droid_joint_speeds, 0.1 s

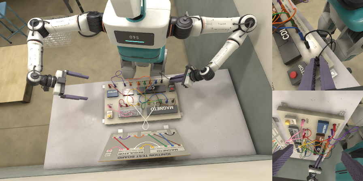R joints 112 74 -115 95 -36 83 -90, 390 -268 217, -17 73 -66, -97 -23 0, 125. L joints 91 103 -122 133 -68 59 -88, 200 240 56, -13 -64 -76, -98 20 0, 11. Torso joints 338. Base. Camera 666 150 1017, -34 -14 -93, -16 98 -9

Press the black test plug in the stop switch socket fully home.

[0.00, 0.00, 0.00, 0.00, 0.00, 0.00, 0.00, 0.02, 0.00, 0.00, 0.00, 0.00, 0.00, 0.00, 0.00, 0.83, 0.000, 0.000, 0.000, 0.00]
